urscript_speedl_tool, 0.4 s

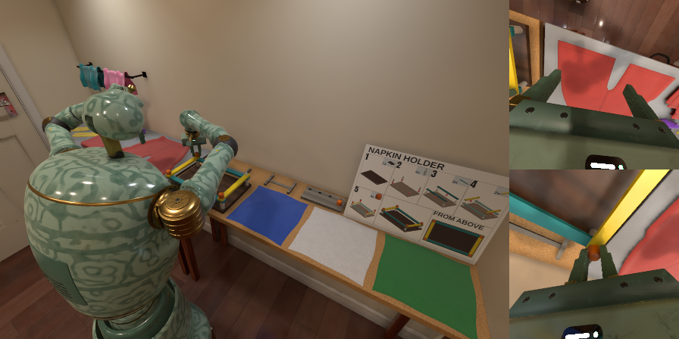R -295 593 1002, -6 98 21, -97 -1 -24, 21. L -574 497 980, 0 100 0, -88 0 47, 110. Base. Camera 687, 0 57 82, 100 0 0

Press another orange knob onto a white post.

speedl(in_tool([0.006, -0.001, 0.019, 0.00, 0.00, 0.00]), a=5) # right
rq_move(254) # right
speedl(in_tool([0.000, 0.000, 0.000, 0.00, 0.00, 0.00]), a=5) # left
rq_move(0) # left
set_base([0.000, 0.000, 0.000])
